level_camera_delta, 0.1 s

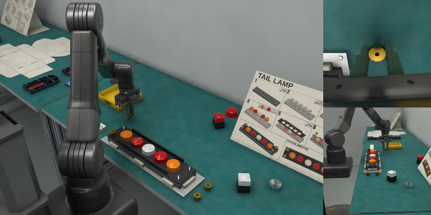R -164 867 1244, 0 100 0, 63 0 78, 25. Base. Camera 902, -1 55 83, 100 2 0

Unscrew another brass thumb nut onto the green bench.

R500503500500500500475 B500500500
